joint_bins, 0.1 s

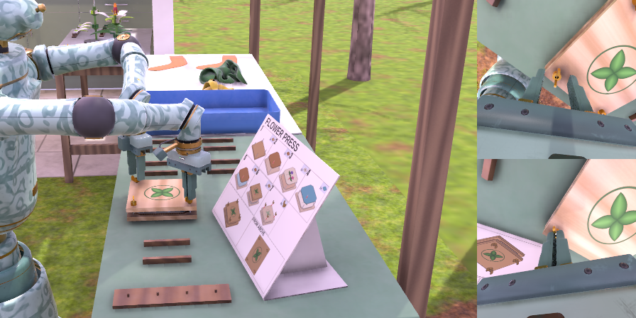R joints 112 28 -110 82 126 -90 32, 587 -166 68, 2 0 -100, -72 69 -1, 3. L joints 113 8 -107 99 124 -87 145, 443 -21 70, -1 0 -100, 51 -86 0, 39. Torso joints 230. Base. Camera 562 -1607 735, 10 93 -37, 100 -10 2

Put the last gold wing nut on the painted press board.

128 128 128 128 128 128 128 0 128 128 128 128 128 128 128 91 128 128 128 128
